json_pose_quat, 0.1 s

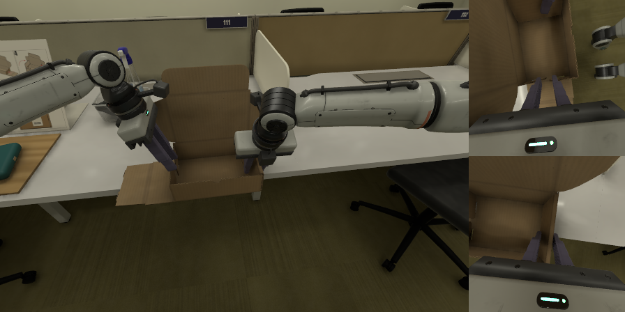R 539 -116 788, 35 3 -94, 1 -100 -3, 30. L 559 106 825, 1 -27 -96, -100 -1 -1, 28. Base. Camera 149 -10 1227, 71 -9 -70, -13 -99 0
{"right": {"position": [0.539, -0.116, 0.788], "rotation": [0.018, -0.984, -0.001, -0.178], "gripper": 0.030}, "left": {"position": [0.559, 0.106, 0.825], "rotation": [0.094, 0.703, -0.697, 0.102], "gripper": 0.028}, "base": [0.000, 0.000, 0.000]}

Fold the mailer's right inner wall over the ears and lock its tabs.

{"right": {"position": [0.540, -0.122, 0.777], "rotation": [0.002, -0.985, -0.004, -0.174], "gripper": 0.027}, "left": {"position": [0.557, 0.107, 0.813], "rotation": [0.095, 0.704, -0.697, 0.093], "gripper": 0.031}}
